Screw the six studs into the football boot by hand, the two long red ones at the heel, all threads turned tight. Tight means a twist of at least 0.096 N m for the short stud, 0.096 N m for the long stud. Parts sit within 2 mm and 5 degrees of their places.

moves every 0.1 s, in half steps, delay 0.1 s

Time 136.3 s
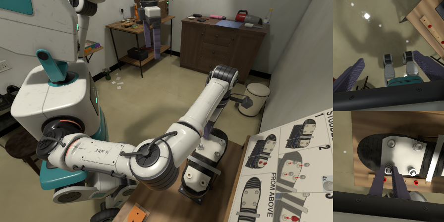C544 R541625343500600500428500430018e494573286 L484572419500600500536500407128e415528436

R502500501500610500500
R502500501500608500500
R502500501500608500500
R502500501500608500500e496488503
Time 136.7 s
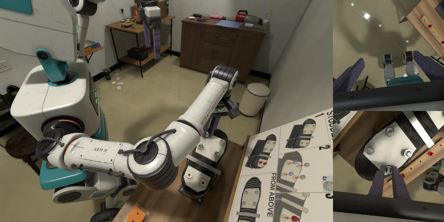C544 R541625343500600500401500517018e494572286 L484572419500600500536500407128e415527436

R502500501500608500500
R502500501500610500500
R502500501500610500500
R502500501500608500500
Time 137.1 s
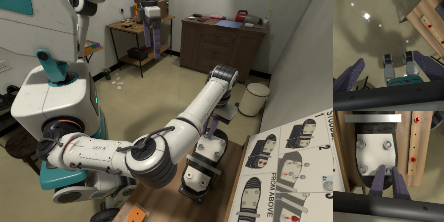C544 R541625343500600500447500585018e493570286 L484572419500600500536500407128e415528436

R502500501500608500500e496486503
R502500501500608500500
R502500501500608500500
R502500501500610500500
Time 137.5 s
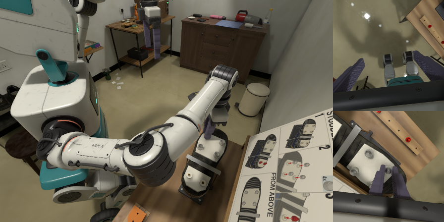C544 R541625343500600500527500596018e493568286 L484572419500600500536500407128e415528436

R502500501500610500500
R502500501500608500500
R502500501500608500500e495484504
R502500501499608502500
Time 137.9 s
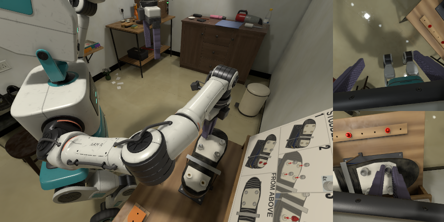C544 R541625343500600501590500544018e492565286 L484572419500600500536500407128e415528436

R502500501499604502500
R502500501500584500500
R502500501498558499510
R502500501500528500500
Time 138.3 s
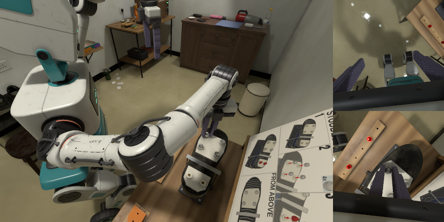C544 R541626343500600500599500490018e491564287 L484572419500600500536500407128e415527436

R502500501500508500500
R500500500
R498500499500494500500
R498500499500462500500
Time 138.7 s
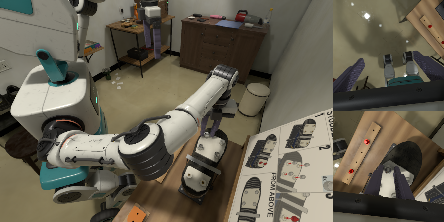C544 R541625343500600500600500494028e491564287 L484572419500600500536500407128e415527436

R500500500500428500500
R501500498500408500500e503506499
R501500498500398500500
R500500500500392500500
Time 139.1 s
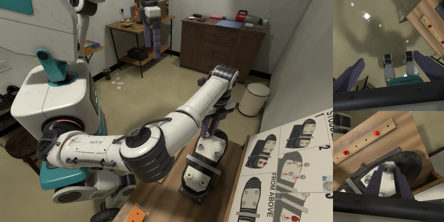C544 R541625343500600500579500562028e492565287 L484572419500600500536500407128e415527436

R500500500500390500500
R500500500500392500500
R500502500500392500500
R500500500501392498500e501504498
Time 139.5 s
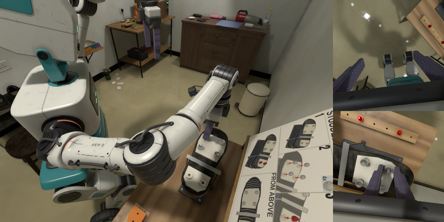C544 R541626343500600500506500600028e493568287 L484572419500600500536500407128e415527436

R499500502502392501500
R500500500500390500500
R500500500500390500500
R500500500500392500500
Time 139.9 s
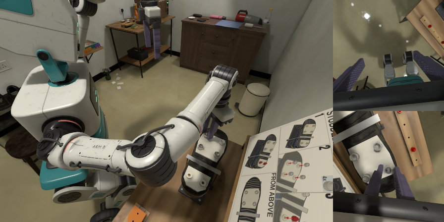C544 R541625343500600500438500578028e493570286 L484572419500600500536500407128e415528436

R500500500500392500500
R500500500500392500500e501502498
R500500500502392501500
R500500500502392501500
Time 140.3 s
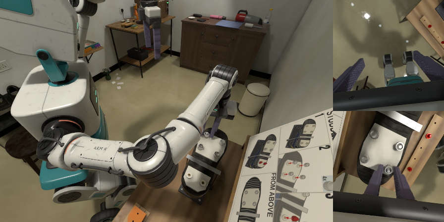C544 R541625343500600500400500506028e494572286 L484572419500600500536500407128e415527436

R500502500500392500500
R500500500500392500500
R500500500500392500500
R500500500500392500500e500502500
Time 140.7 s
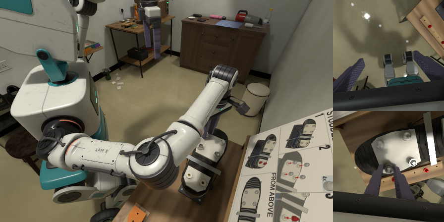C544 R541626343500600500428500430028e495574286 L484572419500600500536500407128e415527436

R500500500500390500500
R500498500500390500500
R500500500500394500494
R500502500500402500500
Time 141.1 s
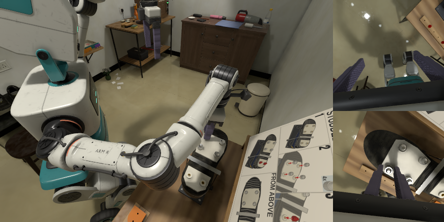C544 R541625343500600500504500400028e495575286 L484572419500600500536500407128e415527436

R500500500500416500500
R500500500500452500500
R500500500500484500500
hold
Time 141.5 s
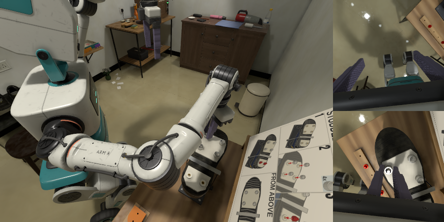C544 R541625343500600500543500410022e495576286 L484572419500600500536500407128e415527436

R500500500500500500491
hold
hold
R500500500500502500492
R500500500500502500492
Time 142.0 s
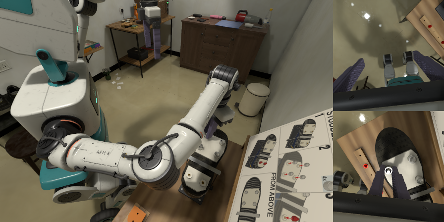C544 R541625343500600500543500410018e495576286 L484572419500600500536500407128e415527436

R500500500500500500500
hold
R500500500500506500500
R500500500500534500500e496490498
R500500500500568500500
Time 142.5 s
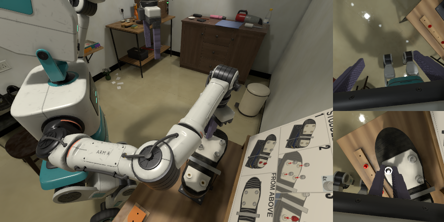C544 R541625343500600500532500405018e495575286 L484572419500600500536500407128e415527436

R500500500500592500500
R500500500500602500500
R500500500500606500500
R500500500500608500500
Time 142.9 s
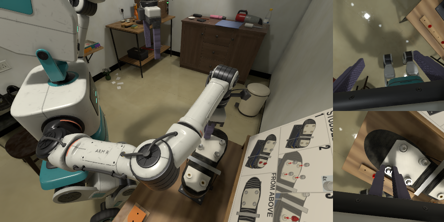C544 R541625343500600500467500405018e495574286 L484572419500600500536500407128e415527436

R500500500500610500500e497488501
R500500500500610500500
R500500500499608502500
R499500502499608502500
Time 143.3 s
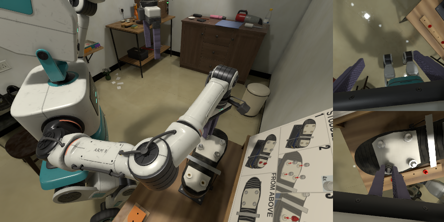C544 R541625343500600500404500471018e494573286 L484572419500600500536500407128e415527436

R499500502500608500500
R500500500500608500500e496488500
R502500501500608500500
R502500501500610500500
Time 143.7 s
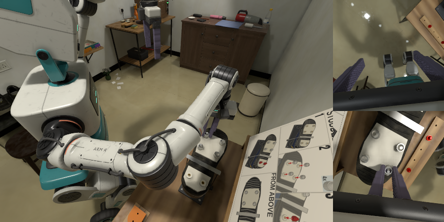C544 R541626343500600500414500551018e494571286 L484572419500600500536500407128e415528436

R502500501500610500500
R502500501500608500500
R502500501500608500500e496486503
R502500501498608499500
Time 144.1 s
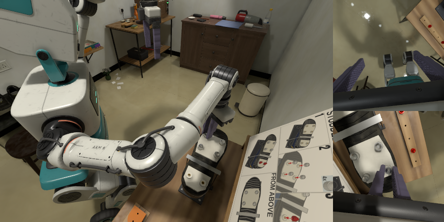C544 R541626343499600500471499596018e493569286 L484572419500600500536500407128e415528436

R502500501498608499500
R502500501500610500500
R502500501500610500500
R502500501498608499500
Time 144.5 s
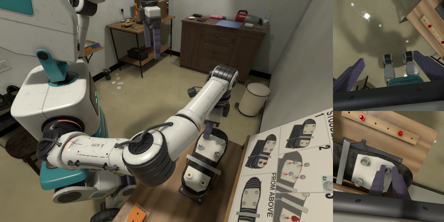C544 R541626343500600500561500580018e492567286 L484572419500600500536500407128e415528436

R502500501498608499500e494484504
R500500500500606500500
R500500500500598500500
R500500500499582502510
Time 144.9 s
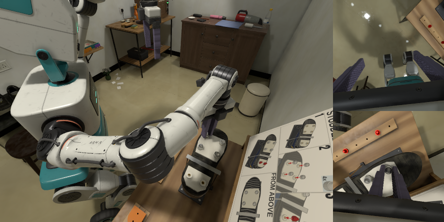C544 R541626343500600500598500521018e491564287 L484572419500600500536500407128e415528436

R500500500499548502500
hold
hold
hold
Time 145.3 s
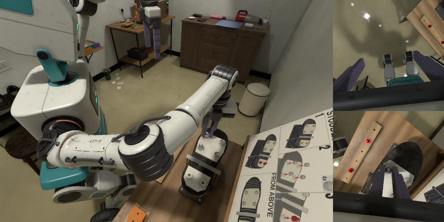C544 R541626343500600500600500491028e491564287 L484572419500600500536500407128e415528436

R500500500500500500500
R500500500500494500500
R500500500500464500500
R501500498500430500500
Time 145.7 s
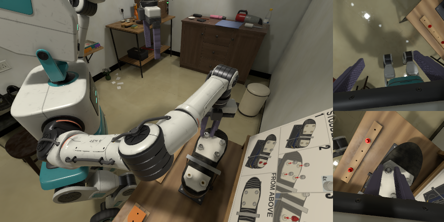C544 R541626343500600500600500503028e491564287 L484572419500600500536500407128e415528436

R501500498500408500500
R500502500500398500500e500506496
R500500500500394500500
R500498500500392500500
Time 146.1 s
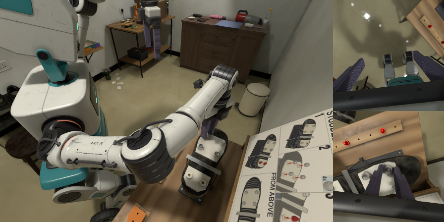C544 R541625343500600500563500578028e492566287 L484572419500600500536500407128e415527436

R500500500502392501500
R500502500502390501500
R500500500501390498500
R500500500501392498500e501504498
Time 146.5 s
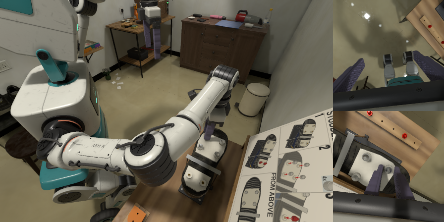C544 R541626343500600500494500600028e493569286 L484572419500600500536500407128e415528436

R500500500500392500500
R500500500500392500500
R500500500500392500500
R500500500500392500500
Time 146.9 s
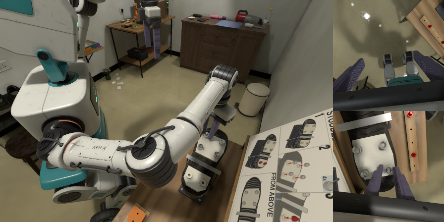C544 R541626343500600500416500554028e494571286 L484572419500600500536500407128e415528436

R500500500500392500500
R500500500502392501500e501504498
R500502500500390500500
R500500500500390500500
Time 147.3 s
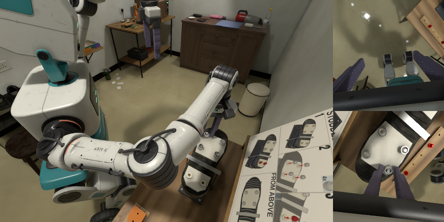C544 R541626343500600500404500473028e494572286 L484572419500600500536500407128e415528436

R500500500500392500500
R500500500500392500500
R498502499500392500500e502502501
R500500500500392500500
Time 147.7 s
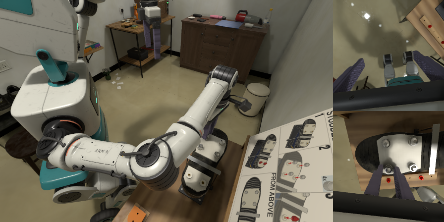C544 R541626343500600500455500411028e495574286 L484572419500600500536500407128e415528436

R500498500500392500500
R500500500500394500494
R500502500500402500500
R500500500500418500500
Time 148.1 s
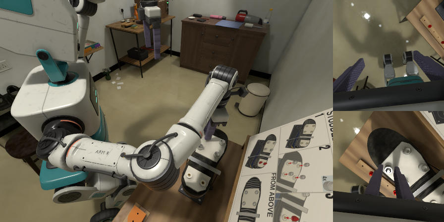C544 R541626343500600500523500403028e495576286 L484572419500600500536500407128e415528436

R500500500500452500500
R500500500500484500500
hold
R500500500500500500491
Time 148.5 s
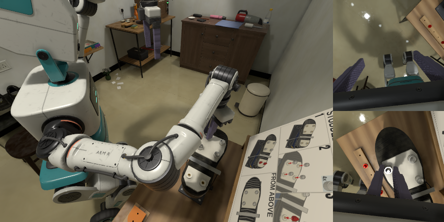C544 R541626343500600500543500410022e495576286 L484572419500600500536500407128e415528436

hold
R500500500
R500500500500500500492
R500500500500500500492
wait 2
R500500500500536500500e498494499
R500500500500574500500
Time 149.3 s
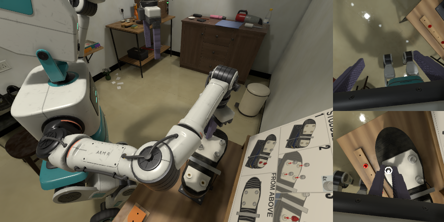C544 R541626343500600500533500406018e495576286 L484572419500600500536500407128e415528436

R500500500500594500500
R500500500500604500500
R500500500500608500500e497488501
R500500500500608500500
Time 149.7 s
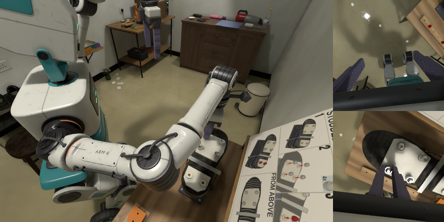C544 R541626343500600500457500410018e495574286 L484572419500600500536500407128e415528436

R500500500499608502500
R500500500499608502500
R500500500500608500500
R500500500500608500500e497488501
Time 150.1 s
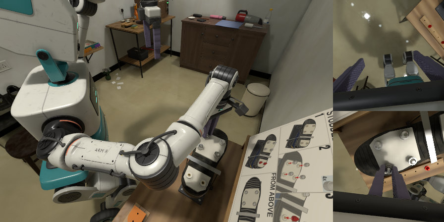C544 R541626343500600500402500481018e494573286 L484572419500600500536500407128e415528436

R500500500500608500500
R500500500500610500500
R500500500500610500500
R500500500500608500500
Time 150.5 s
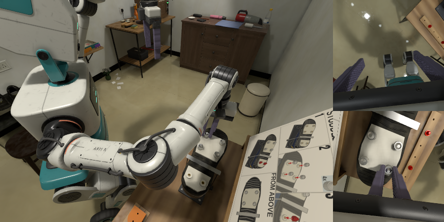C544 R541626343500600500420500560018e494571286 L484572419500600500536500407128e415528436

R498500499499608502500e496488503
R498500499499608502500
R498500499500608500500
R498500499500608500500
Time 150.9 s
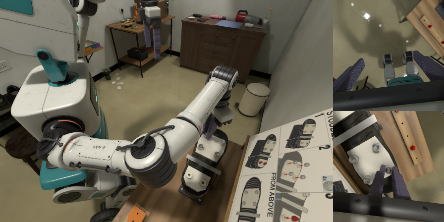C544 R541626343500600500481500598018e493569286 L484572419500600500536500407128e415528436

R500500500499610502500
R500500500499610502500e495486504
R500500500500608500500
R500500500500608500500
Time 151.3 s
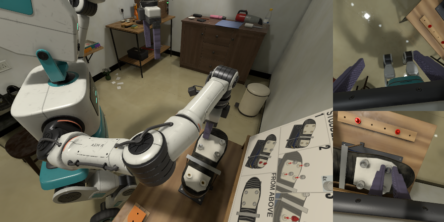C544 R541626343500600500560500580018e492567286 L484572419500600500536500407128e415528436

R500500500499608502500
R500500500499606502500
R500500500500598500500e494484504
R500500500500584500510
